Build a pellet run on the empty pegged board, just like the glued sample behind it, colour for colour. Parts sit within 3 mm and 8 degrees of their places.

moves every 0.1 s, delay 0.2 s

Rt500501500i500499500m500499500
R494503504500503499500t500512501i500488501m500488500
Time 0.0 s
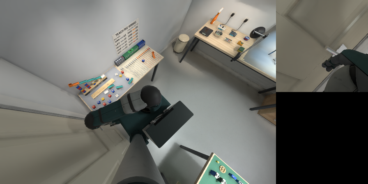C568 R452734260456588482416452475096t515488623i521606624m504606625e441637261

R483508510499507498500t500511501i500487501
R472513519499511497500t500514501i500487501m500488500
R462517530498516496500t500513500i500488500m500488500
R459517538497518495500t500513500i500489500m500488500
R460514544497519495500t500512500i500490500m500488500
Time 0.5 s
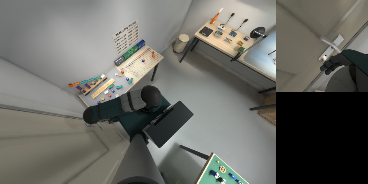C568 R443739266457589486412455487076t515501624i521591626m504593625e438635267

R465511549497519495500t500502500i500500499m500499500
R469508552497519495500t501512499i500493499m500497499
R473506555497518496500t500503500i500496500m500495500
R476504558497518496500m500495500
R481503560497518496500t500501500m500499500
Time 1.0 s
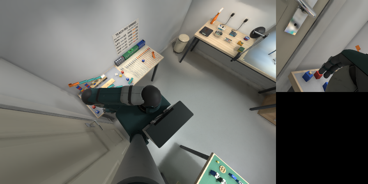C568 R423746291461592495409463521050t516516624i521580625m504583625e434628293

R486501561497518497500t501516497i500489498m500496499
R491499563497517497500t500499500i500500499m500499500
R495499563496517497500i500502500
R498498563496517498500
R502497563497516498500
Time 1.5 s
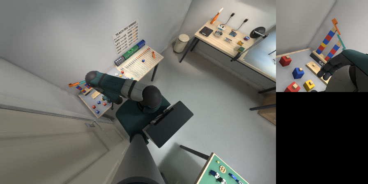C568 R415747327467594500421473555041t516520624i521575625m504577625e440619322

R505495563497515498500
R509494562497515499500
R512493562497515499500
R515493561497515499500
R517492560497515499500
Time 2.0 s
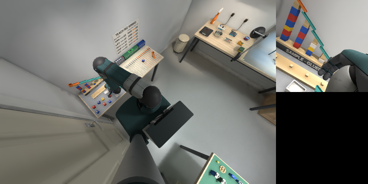C568 R417745357469595502438478576046t515516624i521577625m504577625e449614337

R520491559497514500500
R523490559497514500500
R525489558497513499500
R527488556497513499500
R529487554498513500500
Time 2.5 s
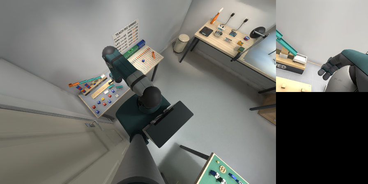C568 R426740389471596504461484591046t515516624i521577625m504577625e462609351

R531486553498512500500
R532485552498512500500
R534483551498512501500
R536483548498512501500
R538482546498511500500
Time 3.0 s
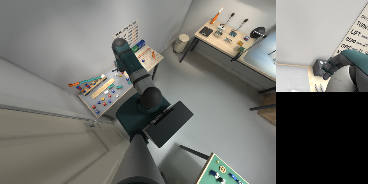C568 R443732420471596506485490598046t515516624i521577625m504577625e480603363

R539480545498511500500
R541479544498511501500
R542478542499510501500
R543477540499510501500
R544476538498510501500
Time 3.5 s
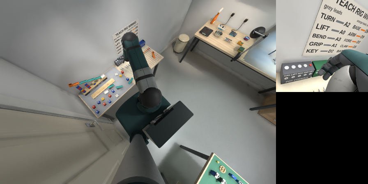C568 R464721444471595508506494600046t515516624i521577625m504577625e494598367

R545475536498510501500
R545474534499509501500
R546473531499509501500
R547471529499509501500
R547470527499509501500
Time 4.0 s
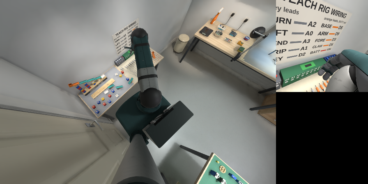C568 R488707463471595510525497597046t515516624i521577625m504577625e507595370

R548469526499509501500
R548468523499508501500
R548467521500508501500
R542471516500507501500
R533476511500505500500
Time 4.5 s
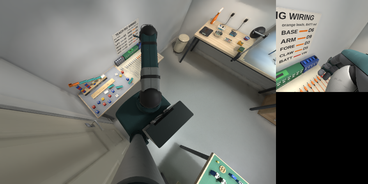C568 R513690477471595513540500592046t515516624i521577625m504577625e519591370

R520485506500503500500
R509494503
hold
hold
hold
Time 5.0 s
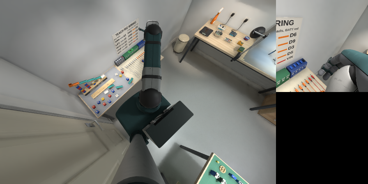C568 R522683480471595515545500589046t515516624i521577625m504577625e523590369

R500501499
R500504500e500504500
R500508500e500509500
R500513500e500512500
R500516500e500515500
R500519500e500518500
